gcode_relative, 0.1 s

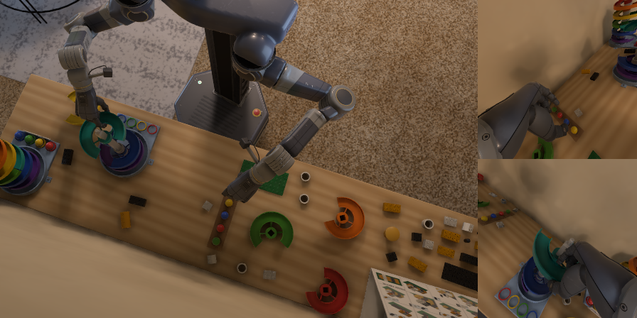R 440 -164 999, -5 19 -98, 92 39 3, 20, tips 15 23 124, 15 71 125, 6 46 63, -10 43 56, -22 42 51. L 432 330 998, 1 -28 -96, -97 24 -8, 27, tips 15 -17 124, 15 -76 126, 7 -43 74, -10 -40 66, -21 -39 59. Base. Camera 579 442 2250, -19 -11 -98, -49 87 0

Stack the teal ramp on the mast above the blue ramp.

T1 G91 G1 X0.0 Y-0.1 Z-20.1 A-0.1 B0.1 C0.1 S4.5
T2 G91 G1 X0.0 Y0.0 Z0.0 A0.0 B0.0 C0.0 S27.4
